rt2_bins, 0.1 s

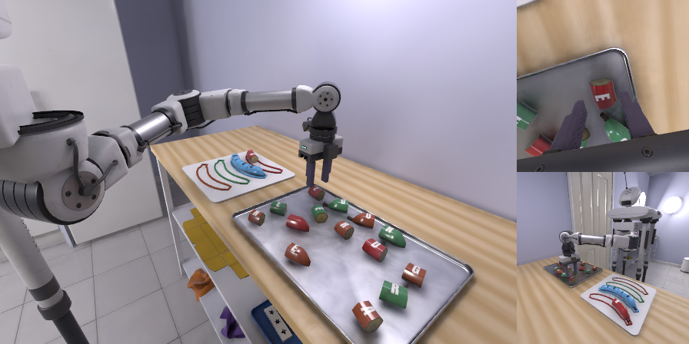R 790 -38 62, 0 0 -100, 100 -6 0, 44. Base. Camera 326 -458 379, 49 76 -43, 84 -55 -2

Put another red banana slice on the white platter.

0 128 128 124 128 128 128 154 128 128 128
